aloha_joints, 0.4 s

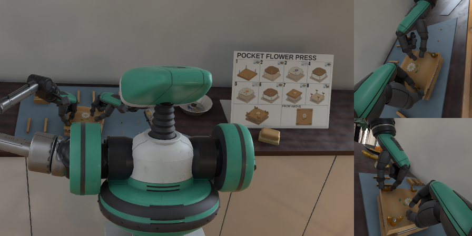R joints 39 -13 -26 100 -152 68 172, 544 162 71, 9 49 -87, 66 62 42, 0, tips 15 37 124, 16 58 125, 6 44 75, -10 40 66, -22 39 59. L joints 130 79 -117 114 101 -49 -16, 518 262 70, 0 1 -100, -70 72 1, 1, tips 27 -36 124, 16 -60 125, 7 -44 68, -10 -41 60, -22 -41 55. Torso joints 130. Base. Camera -918 218 1184, 78 -19 -60, -15 -98 12
[2.264, 1.379, -2.037, 1.993, 1.766, -0.860, -0.273, 0.01, 0.027, -0.036, 0.124, 0.016, -0.060, 0.125, 0.007, -0.044, 0.068, -0.010, -0.041, 0.060, -0.022, -0.041, 0.055, 0.675, -0.225, -0.460, 1.752, -2.654, 1.193, 2.995, 0.00, 0.015, 0.037, 0.124, 0.016, 0.058, 0.125, 0.006, 0.044, 0.075, -0.010, 0.040, 0.066, -0.022, 0.039, 0.059, 0.130, 0.000, 0.000, 0.000]

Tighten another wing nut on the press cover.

[2.216, 1.331, -1.999, 1.905, 1.964, -0.920, -0.593, 0.00, 0.016, -0.045, 0.122, 0.017, -0.049, 0.123, 0.007, -0.044, 0.067, -0.010, -0.041, 0.060, -0.021, -0.040, 0.055, 0.668, -0.221, -0.461, 1.737, -2.653, 1.181, 2.985, 0.18, 0.009, 0.019, 0.127, 0.016, 0.058, 0.125, 0.006, 0.044, 0.074, -0.010, 0.040, 0.066, -0.021, 0.039, 0.059, 0.129, 0.000, 0.000, 0.000]
